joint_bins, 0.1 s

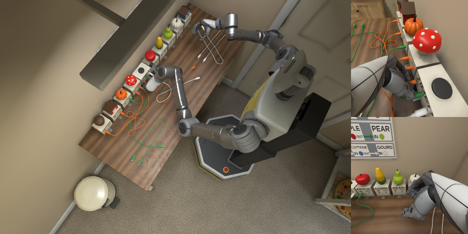R joints 14 47 -16 129 34 -73 76, 598 -272 173, 19 51 -84, 94 -34 0, 40, tips 14 23 134, 25 79 135, 6 79 135, -11 80 131. L joints 38 9 -36 80 -2 -99 146, 727 120 32, 52 -28 -81, 3 -94 34, 0, tips 18 -41 122, 20 -61 122, 7 -48 68, -11 -47 60. Torso joints 766. Base. Camera 274 631 1513, 11 -27 -96, -84 -54 6

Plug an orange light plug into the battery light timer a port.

128 128 128 128 128 128 128 97 128 128 128 128 128 128 128 128 128 128 128 128 129 128 128 126 128 129 128 0 128 128 127 128 128 128 128 128 128 128 128 128 128 128 128 128
